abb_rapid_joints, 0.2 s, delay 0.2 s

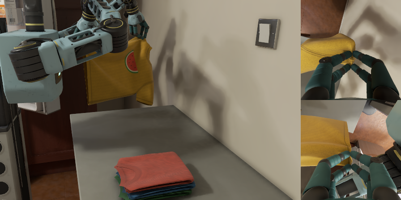R joints 103 -16 -63 86 -73 86 84, 212 228 1153, -22 40 -89, -90 -43 3, 0, tips 19 -9 128, 19 6 127, -19 8 129, -19 -6 128. L joints 107 62 -70 93 -106 112 48, 514 399 1180, 35 26 -90, 83 36 43, 0, tips 19 10 129, 19 -5 127, -19 -8 128, -19 8 129. Torso joints 667. Base. Camera 233 -1050 1292, 22 93 -30, 98 -22 2
T_ROB_R: MoveAbsJ [102.8,-16.3,-63.2,86.3,-73.3,86.5,83.6], vmax, fine, tool0;
T_ROB_R: g_MoveTo 0.0;
T_ROB_R: Set_thumb [18.6,-8.7,128.1];
T_ROB_R: Set_index [18.6,5.6,127.3];
T_ROB_R: Set_middle [-18.6,8.2,128.8];
T_ROB_R: Set_ring [-18.6,-6.3,128.0];
T_ROB_L: MoveAbsJ [106.5,61.9,-70.3,93.1,-105.6,112.4,47.9], vmax, fine, tool0;
T_ROB_L: g_MoveTo 0.0;
T_ROB_L: Set_thumb [18.6,10.3,128.8];
T_ROB_L: Set_index [18.6,-4.9,127.2];
T_ROB_L: Set_middle [-18.6,-7.6,128.2];
T_ROB_L: Set_ring [-18.6,7.8,128.8];
Set_torso [667.0];
Set_base [0.0,0.0,0.0];

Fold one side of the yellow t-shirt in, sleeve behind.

T_ROB_R: MoveAbsJ [103.1,-16.7,-65.7,84.7,-72.3,81.8,75.1], vmax, fine, tool0;
T_ROB_R: Set_thumb [18.6,7.2,119.9];
T_ROB_R: Set_index [18.6,-18.2,112.2];
T_ROB_R: Set_middle [-18.6,-17.9,112.2];
T_ROB_R: Set_ring [-18.6,18.0,112.6];
T_ROB_L: MoveAbsJ [106.9,66.1,-70.5,90.5,-106.6,114.8,47.8], vmax, fine, tool0;
T_ROB_L: Set_thumb [18.6,-7.6,119.7];
T_ROB_L: Set_index [18.6,17.9,113.1];
T_ROB_L: Set_middle [-18.6,17.9,112.0];
T_ROB_L: Set_ring [-18.6,-18.4,112.0];
Set_torso [665.7];
